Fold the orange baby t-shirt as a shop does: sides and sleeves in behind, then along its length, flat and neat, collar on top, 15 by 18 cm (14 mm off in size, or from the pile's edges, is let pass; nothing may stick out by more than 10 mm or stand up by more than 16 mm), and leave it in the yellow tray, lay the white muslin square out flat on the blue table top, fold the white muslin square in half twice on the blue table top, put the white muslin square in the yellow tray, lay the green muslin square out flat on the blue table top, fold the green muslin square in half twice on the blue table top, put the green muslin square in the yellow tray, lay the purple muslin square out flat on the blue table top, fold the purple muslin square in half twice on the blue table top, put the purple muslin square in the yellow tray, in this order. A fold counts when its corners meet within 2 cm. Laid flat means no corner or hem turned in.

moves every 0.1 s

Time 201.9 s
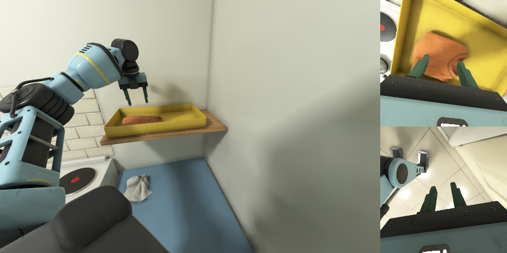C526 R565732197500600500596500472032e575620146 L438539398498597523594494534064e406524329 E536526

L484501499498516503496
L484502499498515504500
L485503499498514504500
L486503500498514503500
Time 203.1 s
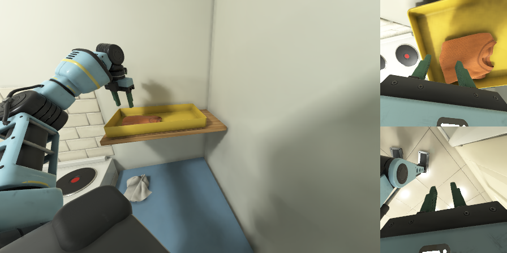C526 R565732197500600500596500472032e576620146 L422543398496598517598507481056e401528327 E536526

L494502500499506502500
hold
L499501500e499497499
hold
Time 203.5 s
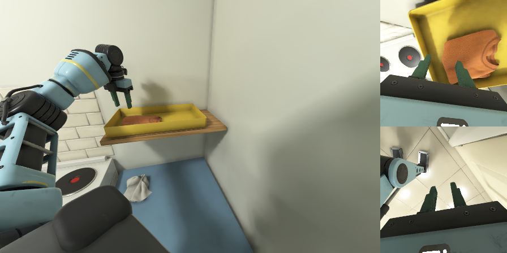C526 R565732197500600500596500472032e575620146 L421544398495598517597508477056e400528327 E536526

hold
L501500500500498499500
L502500501500496499500
L502500501500494499500
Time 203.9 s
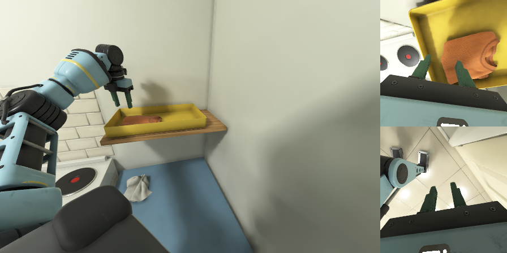C526 R565732197500600500596500472032e576620146 L421544399496599517598507481056e401528327 E536526

L503500501501493498500
L503500501501492498500
L503500502500492498500
L503500502500491498500
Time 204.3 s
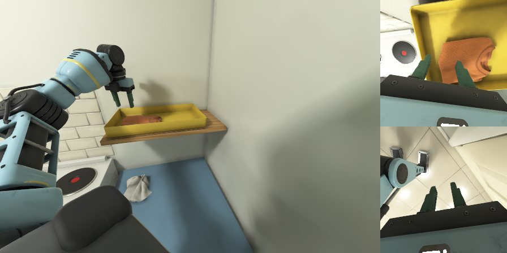C526 R565732197500600500596500472032e576620146 L422544399497599517599505491056e401528327 E536526

L503500502501491498497
L503500501501490498500
L504500501500489498500
L504500502500488498500
